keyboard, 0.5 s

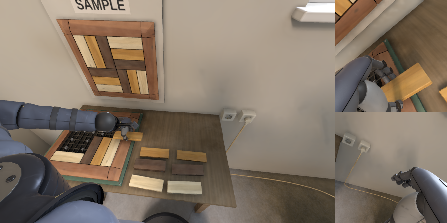R 464 269 76, 0 100 0, 41 0 91, 96, tips 15 -12 123, 21 106 124, 4 106 125, -13 107 122, -28 104 102. L -202 587 387, -1 100 -9, -10 -10 -99, 41, tips 15 -19 124, 23 -75 125, 6 -75 125, -10 -43 56, -22 -42 51. Base. Head 24 47. Camera 655, 0 73 68, 100 0 0

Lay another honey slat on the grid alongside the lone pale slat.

L> a117 s14 k2 x15
